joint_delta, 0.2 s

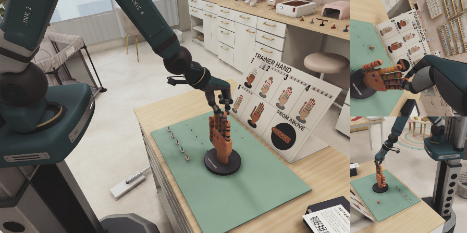R joints -12 29 124 -14 -31, 568 99 243, 20 -28 -94, 81 59 0, 3, tips 17 34 124, 16 59 126, 6 45 63. Torso joints 718. Base. Camera 465 -512 685, -7 81 -58, 99 0 -12

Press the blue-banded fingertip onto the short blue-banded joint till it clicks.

R500500500500500498t500499500i500501500m500500500 B500500500
